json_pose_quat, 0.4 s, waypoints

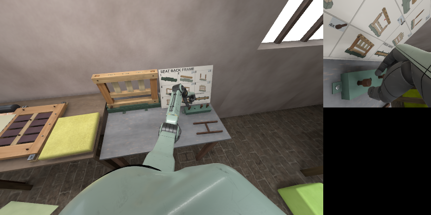R 422 -662 109, -41 -10 -91, 24 -97 0, 19, tips 19 30 149, 20 84 151, 8 53 89, -13 49 80. Base. Head -40 50. Camera 89 -50 833, 49 -41 -77, -64 -77 0
{"arm": {"position": [0.422, -0.662, 0.109], "rotation": [0.025, 0.969, 0.116, -0.215], "gripper": 0.019, "thumb": [0.019, 0.030, 0.149], "index": [0.020, 0.084, 0.151], "middle": [0.008, 0.053, 0.089], "ring": [-0.013, 0.049, 0.080]}, "base": [0.000, 0.000, 0.000], "head": [-0.698, 0.872]}

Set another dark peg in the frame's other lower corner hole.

{"arm": {"position": [0.419, -0.662, 0.080], "rotation": [0.026, 0.969, 0.116, -0.215], "gripper": 0.020, "thumb": [0.019, 0.029, 0.149], "index": [0.020, 0.084, 0.150], "middle": [0.008, 0.053, 0.090], "ring": [-0.013, 0.049, 0.079]}, "base": [0.000, 0.000, -0.001], "head": [-0.696, 0.872]}
